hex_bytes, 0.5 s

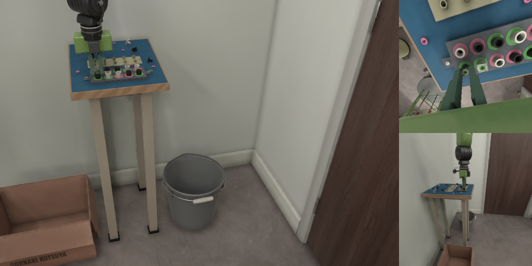R -315 576 1122, 0 100 0, 96 0 28, 16. Camera 1401, 2 58 81, 100 -4 0

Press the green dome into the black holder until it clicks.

7FE7FF781800800800FFF
